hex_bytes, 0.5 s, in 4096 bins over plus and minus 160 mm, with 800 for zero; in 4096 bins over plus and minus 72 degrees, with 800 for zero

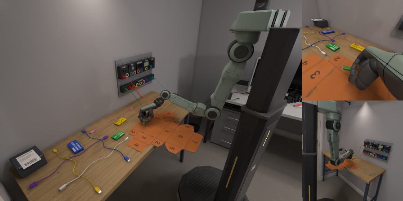R -50 657 934, -15 90 -42, -94 0 34, 0, tips 24 49 127, 25 62 130, 8 53 78, -13 49 70. Base. Camera 689, 0 45 89, 100 0 0

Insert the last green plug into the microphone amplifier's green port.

6A48F82F36B976CAFEFFF7FF80C7F08007F27F58008077F47F38137F0800800800
